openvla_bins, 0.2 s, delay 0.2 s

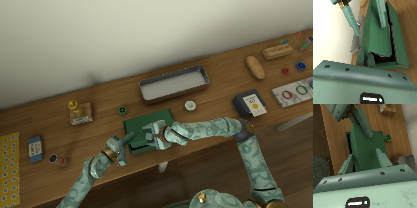R -40 142 850, -61 16 78, -27 -96 -1, 65. L -110 142 861, 62 -51 60, 6 79 61, 6. Base. Camera 962, 0 -43 -90

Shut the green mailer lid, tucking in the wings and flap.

128 129 129 128 128 128 150 128 128 128 129 128 128 0 128 128 128
